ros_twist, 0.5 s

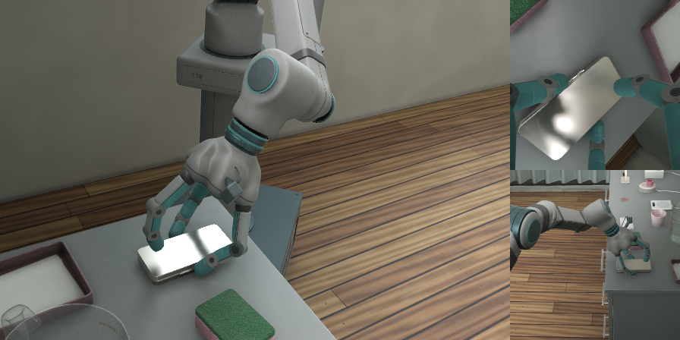R 760 129 31, 38 -37 -85, -31 -91 26, 69, tips 0 -48 178, 32 18 176, -40 27 179. Camera 1326 339 573, -82 -15 -55, -24 97 9

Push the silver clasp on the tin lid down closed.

twist: {linear: {x: -0.001, y: 0.000, z: 0.022}, angular: {x: 0.01, y: -0.01, z: 0.00}}
gripper: {position: 0.118}
thumb: {thumb_x: 0.000, thumb_y: -0.052, thumb_z: 0.001}
index: {index_x: 0.055, index_y: 0.031, index_z: 0.004}
middle: {middle_x: -0.047, middle_y: 0.025, middle_z: 0.000}
